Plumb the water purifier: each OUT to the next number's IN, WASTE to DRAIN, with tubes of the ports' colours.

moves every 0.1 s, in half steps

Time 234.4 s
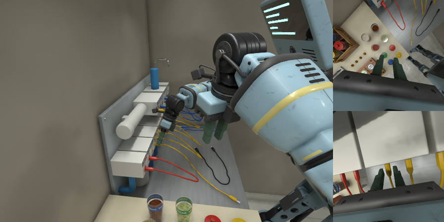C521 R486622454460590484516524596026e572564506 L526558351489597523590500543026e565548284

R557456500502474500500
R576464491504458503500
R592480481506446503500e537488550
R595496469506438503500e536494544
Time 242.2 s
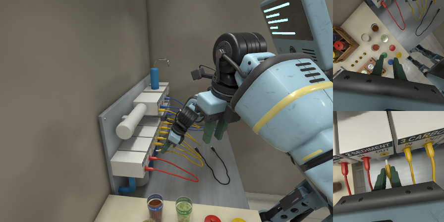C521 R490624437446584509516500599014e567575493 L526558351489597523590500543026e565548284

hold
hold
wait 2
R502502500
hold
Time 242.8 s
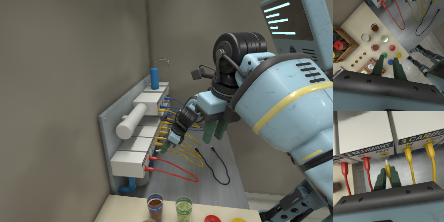C521 R490624437446584509516500599014e567575493 L526558351489597523590500543026e565548284

hold
hold
R490502501
R482502501
R478502501
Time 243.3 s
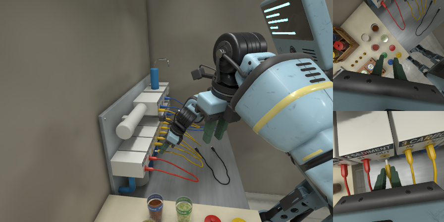C521 R488625437446584509516500599014e567576492 L526558351489597523590500543026e565548284

R475500502
R473500504
R469498506
R460502508
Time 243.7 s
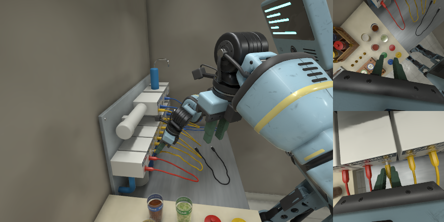C521 R484624437447584508516500599014e566576489 L527558351489597523590500543026e565548283

R460502508
R462502509
R466502509
R489502506
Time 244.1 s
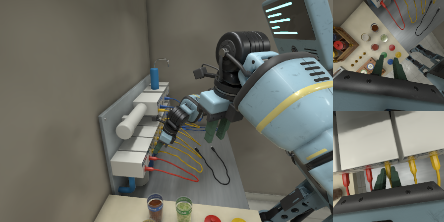C521 R482624437449585508516500599014e565576487 L527557351489597523590500543026e565548284

R504502503e504496517
R506500503
hold
hold
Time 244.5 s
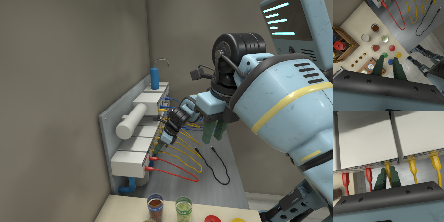C521 R482624437446584508515501599014e565575489 L526558351489597523590500543026e565548283

R504500501
R502500500500500500500
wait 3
R500500500
hold
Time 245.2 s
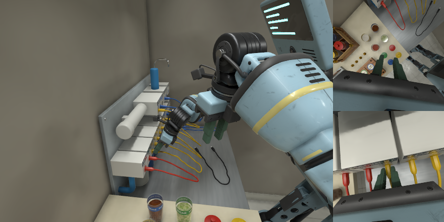C521 R482625438446584508515501599014e565575489 L526558351489597523590500543026e565548284

hold
hold
R500500500500500500512
hold
hold
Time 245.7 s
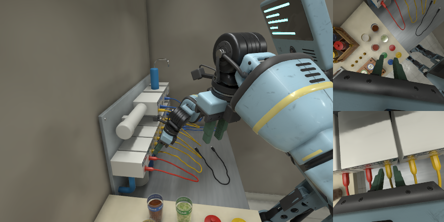C521 R482625438446584508515501599026e565575489 L526558351489597523590500543026e565548284

hold
hold
R510488499
R524472500502502500500
R547460497502506500500
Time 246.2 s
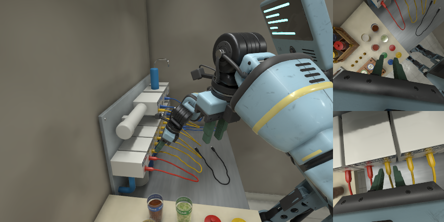C521 R486621437446584509516500599026e566574490 L526558351489597523590500543026e565548284

R572458490500512500500
R597466486500520500500e507484523
R615482485500528498500e504490515
R622494492500532498500e504502511
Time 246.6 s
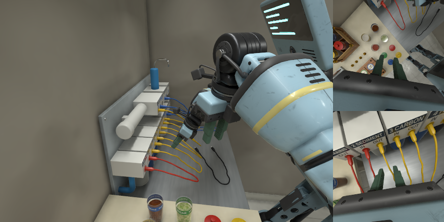C521 R508615434448584517532500595026e567571495 L526558351489597524590500543026e565549284

R621500500500532498500e505510509
R613504518500532498500e506494515
R601512539500532498500e510468530
R590518564500534498500e516446541
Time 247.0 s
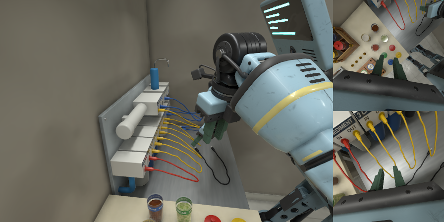C521 R531616440454584529553500585026e569569499 L526558351489597524590500543026e565548284

R580524587498534498500e528440557
R576528602498532498500e542466573
R573530608499532496500e553500580
R571532607501534496500e559516581
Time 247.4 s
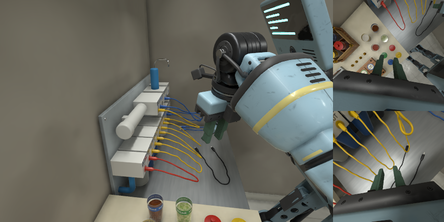C521 R547622462463585538572500570026e577562514 L526558351489597524590500543026e565548284

R571532607500534498500e567518579
R570530605500532498500e577514580
R570530605500532498500e588516577
R565538596500532500500e587520567
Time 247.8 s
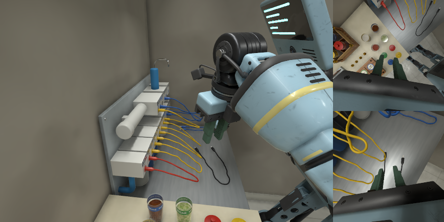C521 R562629485474585545587500550026e594566531 L526558351489597524590500543026e565548283

R557550583500532500500e576524549
R542572559500532498500e545532525
R524594530498530498500e512544502
R510592512500526500500e494552489
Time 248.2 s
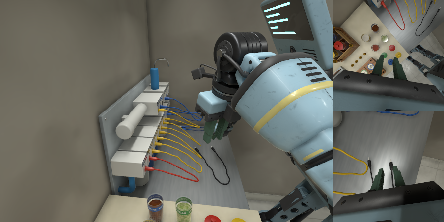C521 R570646496485586549596500529026e604573537 L526558351489597523590500543026e565548283

R506572503500518500500e492546489
R502542500500510500500
hold
hold
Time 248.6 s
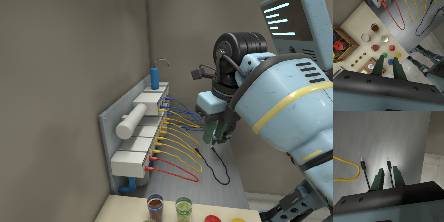C521 R570654496489585551598500522026e603580535 L526558351489597523590500543026e565549284

hold
R500500500
hold
R500506502
R499524508502502500500
R498544516
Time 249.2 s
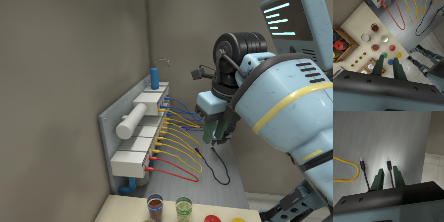C521 R570656497489585551598500522026e603581535 L526558351489597523590500543026e565549284

R497556522504500501500
R497556524
R498542516
R499524508e498504498
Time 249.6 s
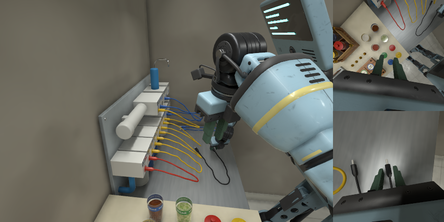C521 R569667501489584553598500522026e604585534 L526558351489597523590500543026e565549284

R499508504
hold
R500500500
R500500500500502500474
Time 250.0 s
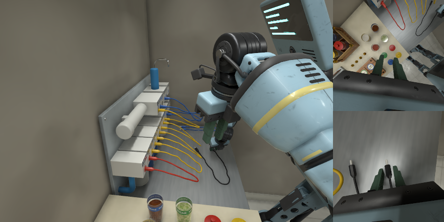C521 R569668502488584553598500522026e604585534 L526558351489597523590500543026e565549284

hold
hold
hold
hold
hold
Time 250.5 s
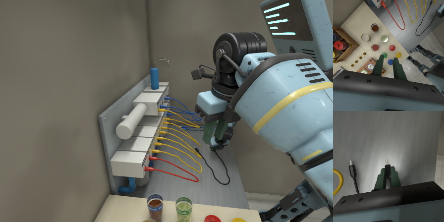C521 R569668502489584553598500521014e604585534 L526558351489597523590500543026e565549284

R500478502
R501452506500498500500
R501426518498494500500
R502410529494488499500e555440538
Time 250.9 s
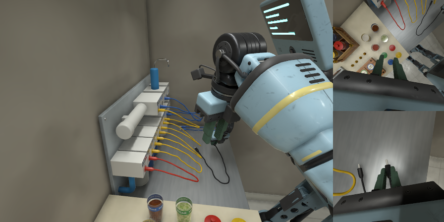C521 R570656504487585551597500524014e608580538 L526558351489597524590500543026e565549284

R503400537490482497500e580432546
R504398543489476494500e597440540
R506400545487474494500e610448534
R506398545487474494500
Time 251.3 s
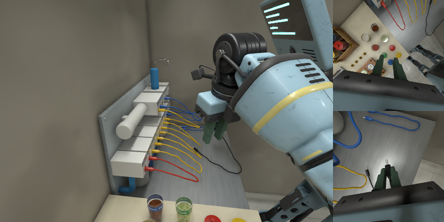C521 R571634514482590540591500541014e628567546 L526558351489597524590500543026e565549284

R506398543489476494500
R504398543491474495500
R500398542495474495500
R498398540499474496500
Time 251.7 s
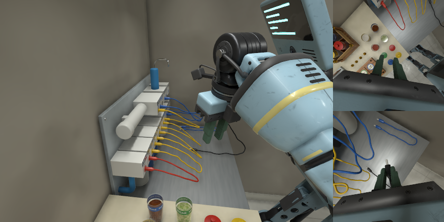C521 R571611523478593531582500558014e647563548 L526558351489597524590500543026e565549284

R495398536504474499500
R491396533508472501500
R489396531510472503500
R487398531512472504500
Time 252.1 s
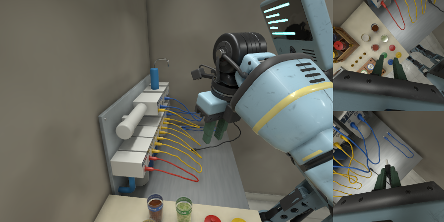C521 R570588530470590530568498574014e651561548 L526558351489597523590500543026e565549284

R488398529513472506500
R488396527511472508500
R488396527511472508500
R486396526511472508500
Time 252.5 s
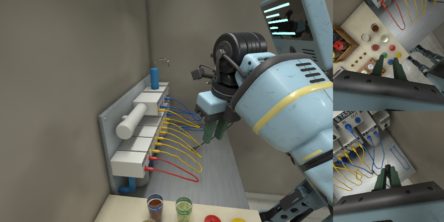C521 R567565536458586530550494586014e650559548 L526558351489597523590500543026e565548284

R488400527511474510500
R488402525509474509500
R490408525507476507500e482474495
R491416523507478505500
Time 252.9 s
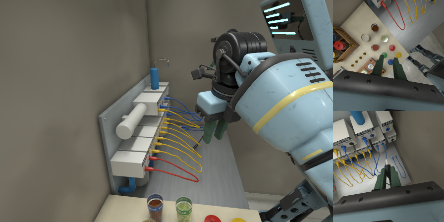C521 R565544541448581526533492594014e646554547 L526558351489597523590500543026e565548284

R491422521507480505500
R491430519507482505500
R493432517507484505500
R495438518506486503500
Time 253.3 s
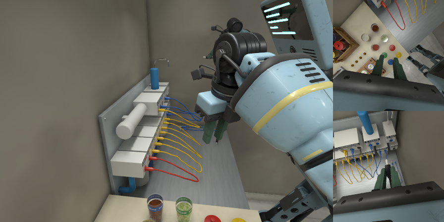C521 R564529545442578522520488597014e641548546 L526558351489597523590500543026e565548283

R496452514504488503500
R497470510504492503500
R499484504
hold
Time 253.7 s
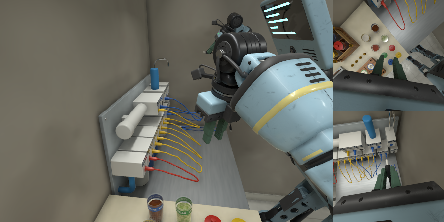C521 R563523547440577521516486598014e638545546 L526558351489597523590500543026e565548283

hold
hold
hold
hold
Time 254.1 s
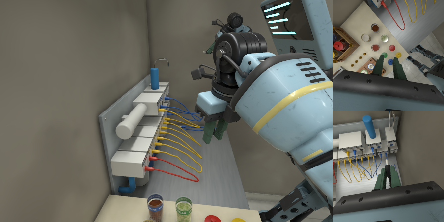C521 R563523547440577521516486598014e638545546 L526558351489597523590500543026e565548283

hold
hold
hold
hold
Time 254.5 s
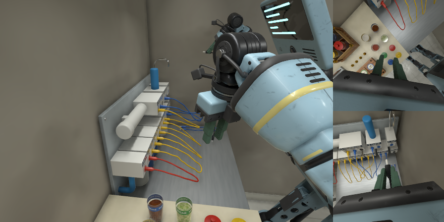C521 R563523547440577521516486598014e638545546 L526558351489597523590500543026e565548283

hold
hold
hold
hold
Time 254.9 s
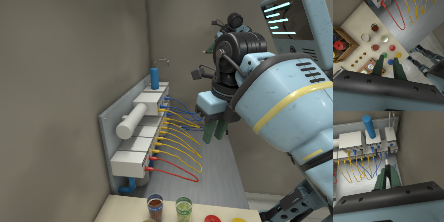C521 R563523547440577521516486598014e638545546 L526558351489597523590500543026e565548283

hold
hold
hold
hold
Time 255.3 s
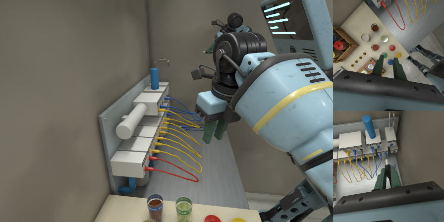C521 R563523547440577521516486598014e638545546 L526558351489597523590500543026e565548283

hold
hold
hold
hold
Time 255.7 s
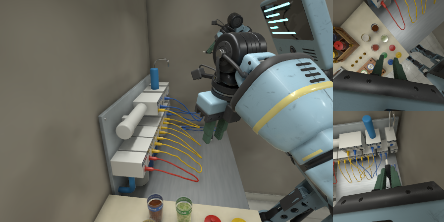C521 R563523547440577521516486598014e638545546 L526558351489597523590500543026e565548283

hold
hold
hold
hold
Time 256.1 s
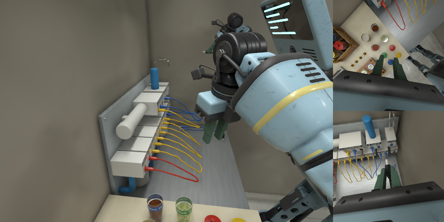C521 R563523547440577521516486598014e638545546 L526558351489597523590500543026e565548283

hold
hold
hold
hold
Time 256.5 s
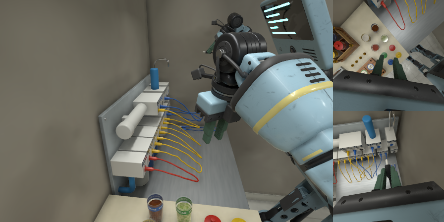C521 R563523547440577521516486598014e638545546 L526558351489597523590500543026e565548283

hold
hold
hold
hold
